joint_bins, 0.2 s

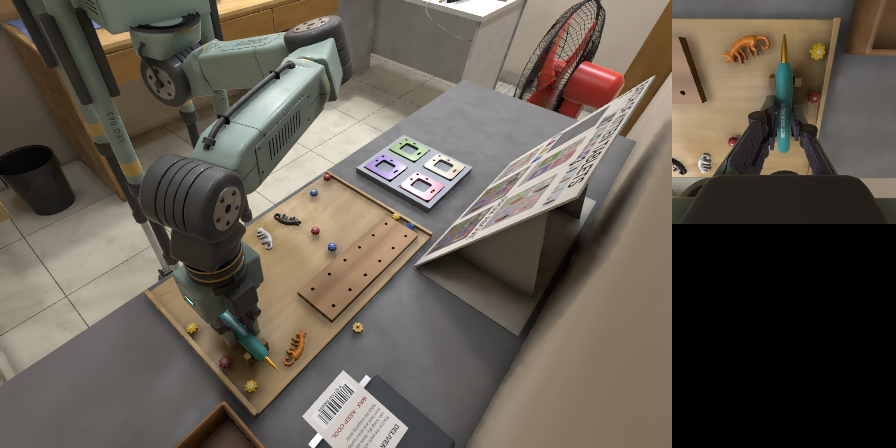R joints -23 108 91 89 -109 -89 -70, 731 -216 42, 0 0 -100, 7 -100 0, 18. Torso joints 571. Base. Camera 996 -302 520, -48 50 -72, 70 72 3

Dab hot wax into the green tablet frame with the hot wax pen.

128 128 128 128 128 128 128 19 128 128 128 128
